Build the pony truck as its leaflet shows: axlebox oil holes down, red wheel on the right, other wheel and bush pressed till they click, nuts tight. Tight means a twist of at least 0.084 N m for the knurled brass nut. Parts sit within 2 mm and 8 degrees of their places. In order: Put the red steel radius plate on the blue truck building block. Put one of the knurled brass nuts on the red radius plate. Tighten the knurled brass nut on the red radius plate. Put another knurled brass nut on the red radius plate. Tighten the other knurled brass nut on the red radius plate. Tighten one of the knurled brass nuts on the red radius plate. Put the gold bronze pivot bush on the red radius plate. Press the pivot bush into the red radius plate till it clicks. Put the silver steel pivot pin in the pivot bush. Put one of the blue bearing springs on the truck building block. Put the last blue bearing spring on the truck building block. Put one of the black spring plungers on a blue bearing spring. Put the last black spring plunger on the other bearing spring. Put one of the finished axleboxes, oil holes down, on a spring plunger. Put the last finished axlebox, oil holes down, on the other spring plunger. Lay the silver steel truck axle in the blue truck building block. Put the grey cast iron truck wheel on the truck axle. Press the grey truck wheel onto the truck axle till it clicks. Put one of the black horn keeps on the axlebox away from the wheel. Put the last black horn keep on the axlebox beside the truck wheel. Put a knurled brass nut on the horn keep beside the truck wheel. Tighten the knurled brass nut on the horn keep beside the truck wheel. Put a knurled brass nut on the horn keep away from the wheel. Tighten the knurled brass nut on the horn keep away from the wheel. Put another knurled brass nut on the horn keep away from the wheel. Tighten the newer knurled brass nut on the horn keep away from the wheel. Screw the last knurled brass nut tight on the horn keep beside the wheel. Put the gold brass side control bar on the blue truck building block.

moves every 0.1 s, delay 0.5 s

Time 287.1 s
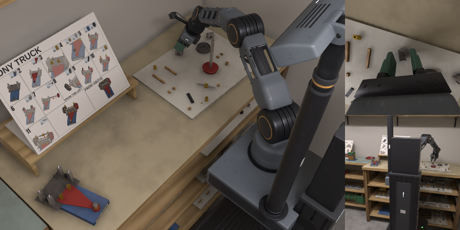C549 R509781591455588516532499595036e559699512

R500506498
R501510497
R501512497500501500500
R501513497
R500511499
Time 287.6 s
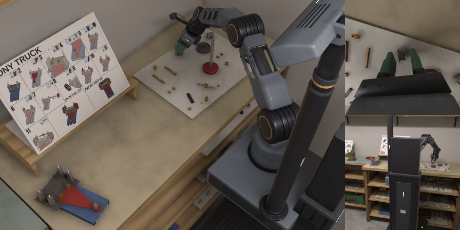C549 R510781591455588516532499595036e559700513

R500508500
R500505500
hold
hold
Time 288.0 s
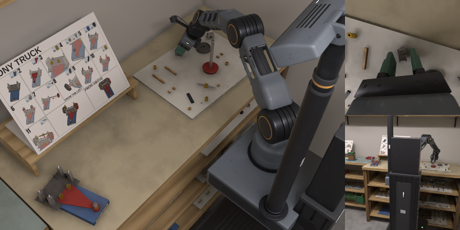C549 R510785590455588516533499594036e559700513

R500500500501500500464
hold
R500500500500500500500
hold
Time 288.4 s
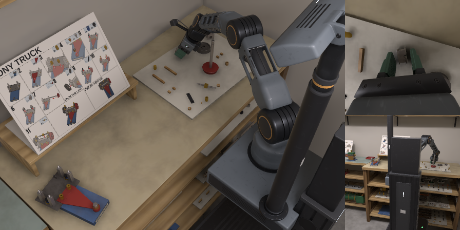C549 R510789590455588517534499594036e559702514

hold
hold
hold
hold
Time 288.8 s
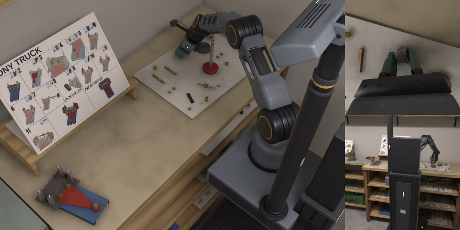C549 R510789590455588517534499594026e559702513

R500497500
R500492500
R500482500
R500474500
R500466500
R500463500
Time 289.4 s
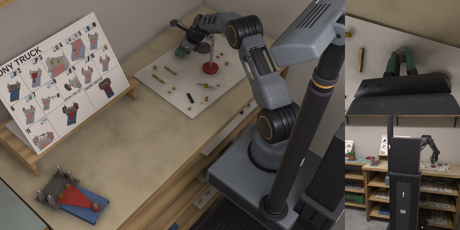C549 R510789590455588517534499594017e559702514

R500461500
R500460500
R499460499
R498461495499501500500
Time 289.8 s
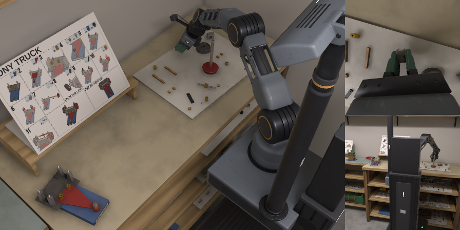C549 R510781590455588517534499594017e560698512

R495464485495503500500
R491468474490505500500
R485477460484509500500
R481487449479513500500
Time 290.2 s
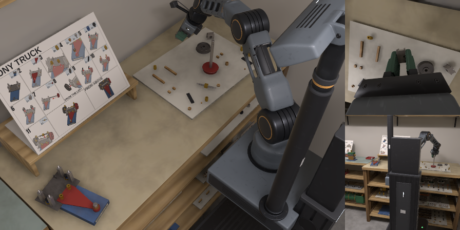C549 R510766590455588517534499594017e561692508

R479496442476515499500
R478502440475515498500
R478508440475515496500
R478511440475515495500
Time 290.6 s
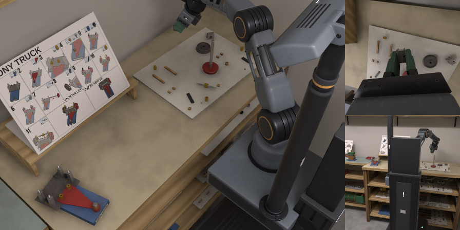C549 R507750582456589511539508592017e562685502

R479513440475515494500
R479514440476514494500
R479515441476514493500
R479516441476514491500
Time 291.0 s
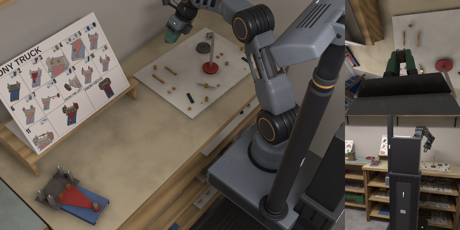C549 R499748561457590493556532577017e560679493

R479518442476514490500
R479519442476513489500
R479520443476513488500
R479520443476513488500
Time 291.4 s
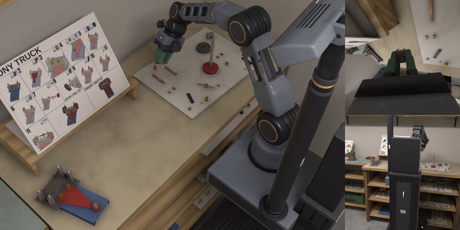C549 R489754533460586468574550544017e556676488

R480521443477512487500
R480522444477511486500
R480523445477510485500
R480524446478509484500
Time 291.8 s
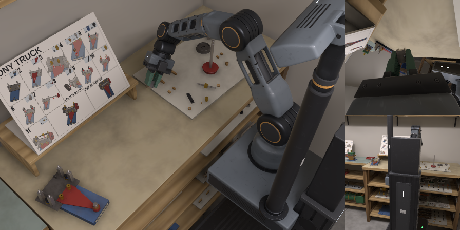C549 R481760512464579450586549515017e550678484

R481525448481508485500
R483526452485506488500
R486525461490504493500
R489523471495502497500
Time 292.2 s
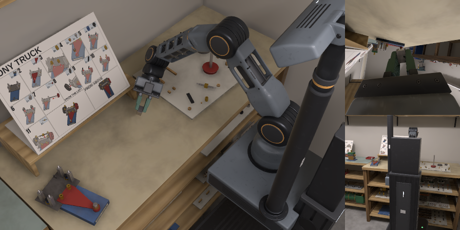C549 R471770485468564430594528482017e541682482

R493518482
R497513491
R499510497500501500500
R500510499
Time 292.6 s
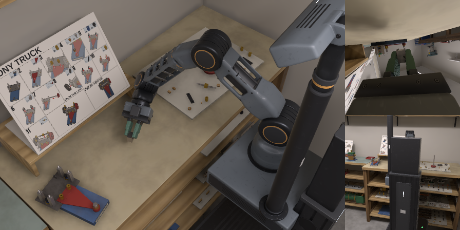C549 R464780465472550418595503469017e529691479

R500508500
R500504500
R500502500
hold
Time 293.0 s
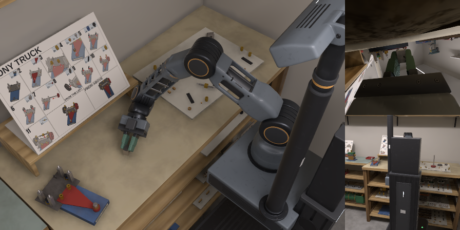C549 R461787458472549417595501468017e524697476

hold
R500502500500500500515
hold
hold
hold
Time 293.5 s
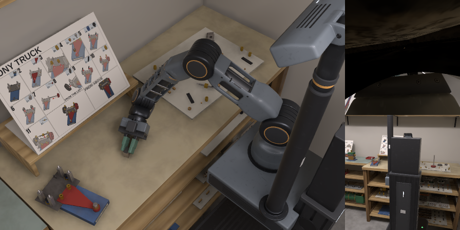C549 R461789458471548417595501468017e523699477

hold
hold
hold
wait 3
R500496500
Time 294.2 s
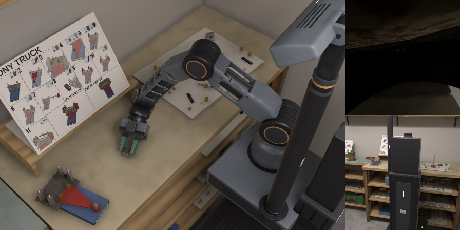C549 R461790458471548417595501468033e523699477

R500490500
R500482500501500500500
R500476500504500499500
R500478500510500497500
R500484500516500494504
R500493499522500492500
R499500499526500491500
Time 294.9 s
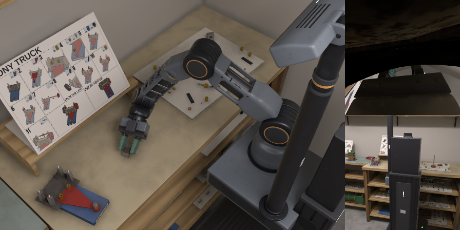C549 R461788458471548417595501468032e524698476

R499503499528500491500
R500504500529500490500
R500503500529500490500
R500503501528500491500
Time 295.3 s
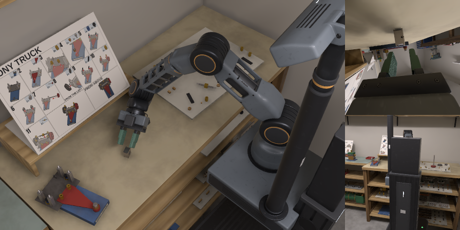C549 R461779458473560425595501468032e529689472

R500503501527500491500
R500502501527500491500
R500502501528500491500
R501502501529501491500
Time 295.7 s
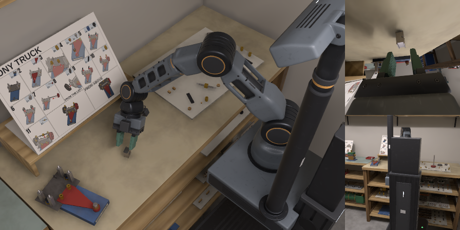C549 R461780457484587454595501468036e532682463

R501502502529501490500
R501502502528500490500
R501502501527500491500
R501501500524500492500
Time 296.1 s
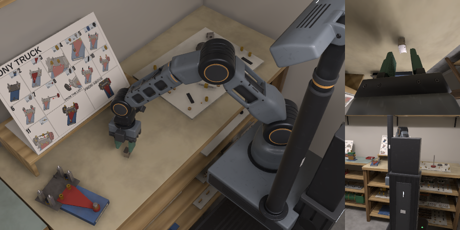C549 R460781458496600492595501468036e531682454

R500501500517500494500
R500502500510500496500
R501502500505500498500
hold
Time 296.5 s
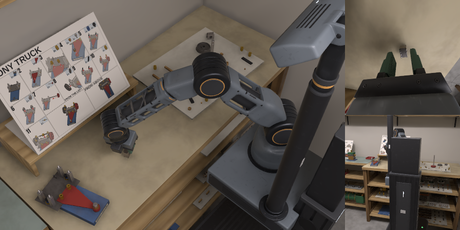C549 R460782458510594532595501468036e526687446

R500500500
hold
hold
R501503501
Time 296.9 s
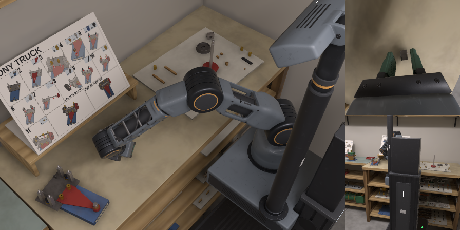C549 R461782458518582555595501468036e521694440

R501507501
R501511502
R501514502
R501514501
R501512500
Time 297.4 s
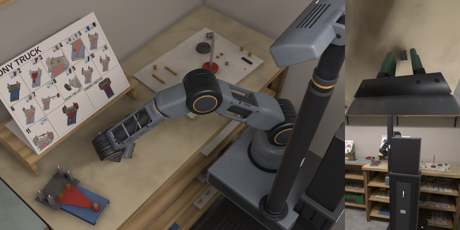C549 R461782458518581556595500468036e521694439

R500508500
R500505500
hold
hold
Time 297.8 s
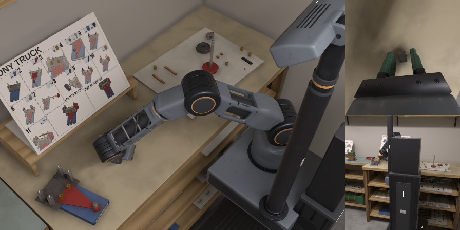C549 R461787459519581556595500468036e519696440

R500500500500500500464
hold
hold
hold
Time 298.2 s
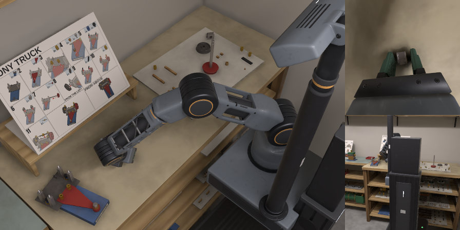C549 R461790459519581556595500468036e518698439

hold
hold
hold
hold
R500496500
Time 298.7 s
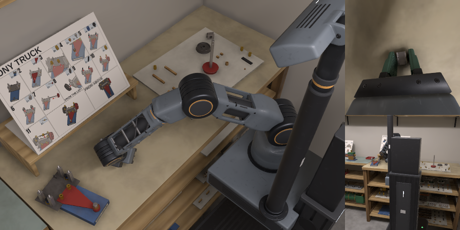C549 R461791459519581556595500468025e518698439

R500493500500499499500
R498488500499494498500
R497484499497488496500
R495484497496481493500
R494486497495476490500
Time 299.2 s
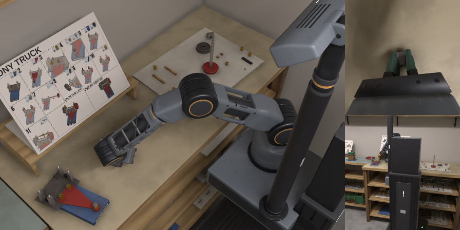C549 R461791459519581556595500468017e518698439

R493489496495473489500
R492490496496473490500
R491491495497473490500
R490491495497472490500
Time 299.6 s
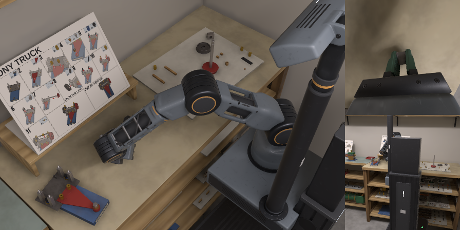C549 R460785458515582556598495480017e520695440

R491492495498472490500
R491492495499472490500
R490493495500472490500
R489493495501472490500
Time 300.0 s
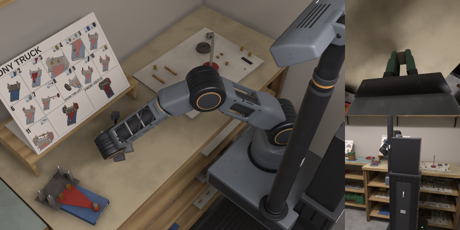C549 R457781457506583555596480519017e523691439

R489494495501472491500
R489494494502472491500
R489494494503472491500
R489494494504472491500
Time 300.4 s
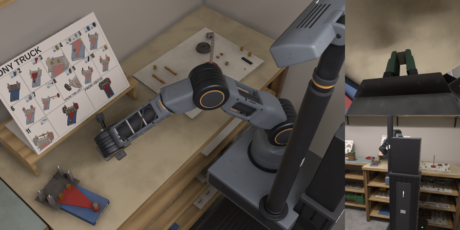C549 R453777454497585553577468556017e525689439

R489495494504472491500
R489495494505472491500
R489495494506472492500
R489495494507473492500
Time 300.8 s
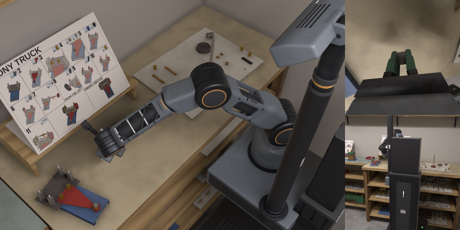C549 R448775452487584552543458580017e526688438

R489495494508473491500
R488496494508473492500
R488496494509473492500
R488496494510473492500
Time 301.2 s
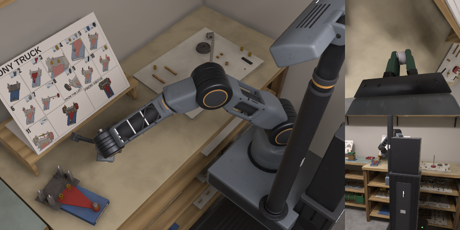C549 R443773450477584550502449586017e526687438

R488496494510473492500
R489496494511474493500
R489496494512474493500
R488496493513474493500
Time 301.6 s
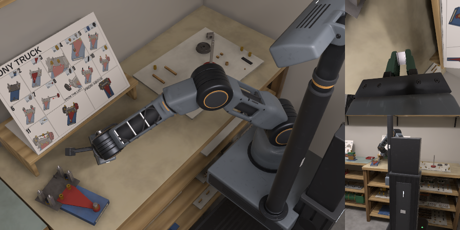C549 R438771447467581548463442573017e527687437

R488496493513474493500
R489496494514475493500
R489497494514475493500
R488497493515475494500
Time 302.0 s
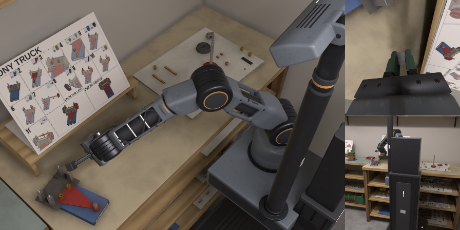C549 R433770444458578546433439542017e526688436

R488497493516476494500
R488497494517477494500
R488497494517477494500
R488497494518477495500
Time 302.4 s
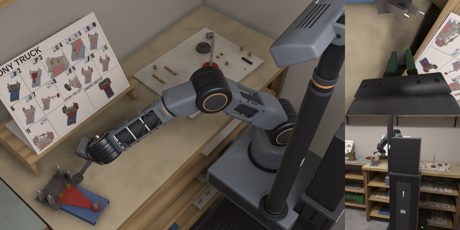C549 R428768442449574544418443502017e526689436

R489498494518477495500
R489498493519478495500
R488498493520479495500
R488498493519480495500
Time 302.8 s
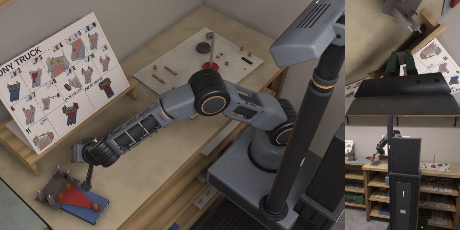C549 R423767439441569542420456460017e525690435

R486499492516483496500
R485500491513487498500
R487502492508493499500
R491502494503497499500
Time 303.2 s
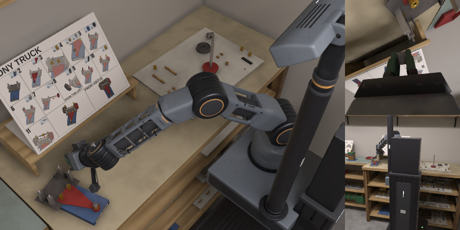C549 R418766436433563539436478427017e524692434

R496501497501499500500
hold
hold
hold
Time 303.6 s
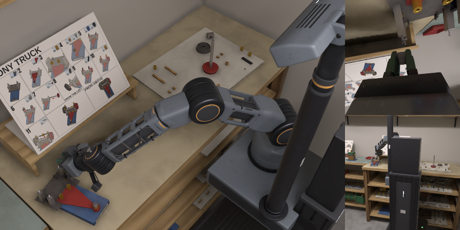C549 R412766433428558537454499411017e521696432

hold
hold
hold
R501498500
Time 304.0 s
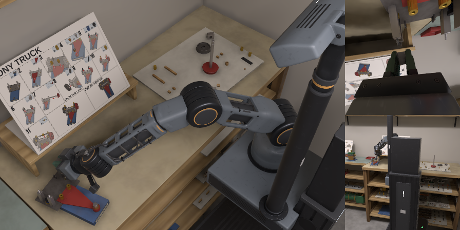C549 R411767432428558537455500411017e520698432

R502498499
R503500498500499500500
R504504498
R503507499
R501508500
R500505500
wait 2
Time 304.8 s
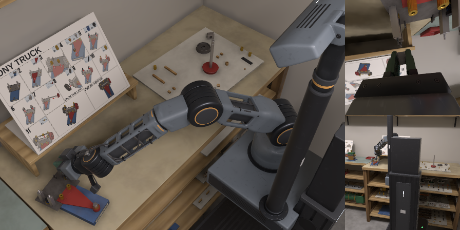C549 R412767431427558537455501410017e520698432

hold
hold
R500501500
R500503500
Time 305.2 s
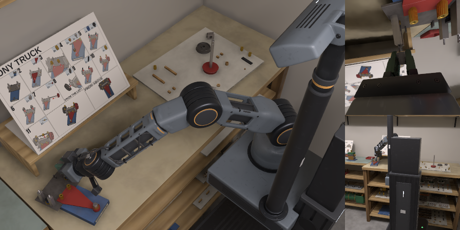C549 R412769431427558536455500410017e520698431

R500505500
R500506500500500499500
R500506500
R500506500
R501505500
R501504500
hold
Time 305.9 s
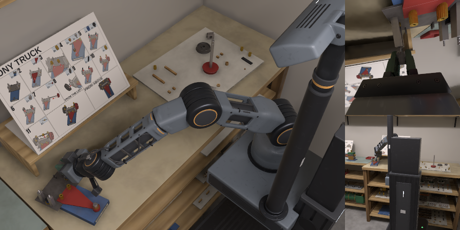C549 R412771431427558537455500410017e519699431

R501504500
hold
hold
R500503500
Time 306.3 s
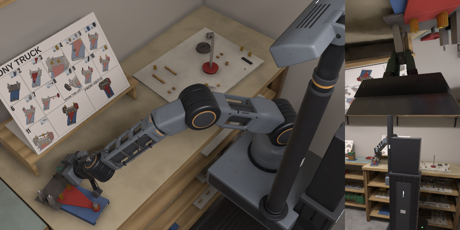C549 R412773431428559537455501411017e519700431

R500502500
R499501500
R499501501
R499502500
R499503500
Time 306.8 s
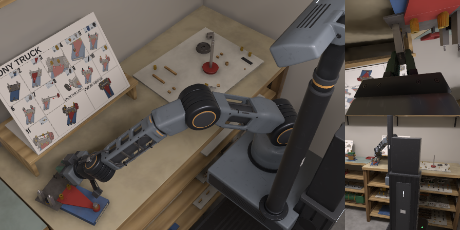C549 R412773431427558537455501411017e519701431

hold
hold
hold
R499502500
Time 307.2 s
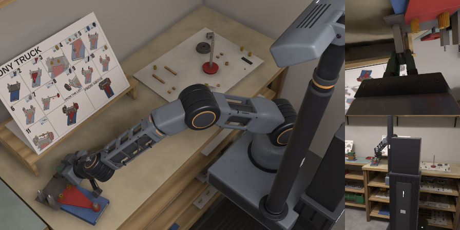C549 R412773431428559537455501411017e519701431

R499505500
R499509500
R500511500
R500512500
R500510500
R500507500
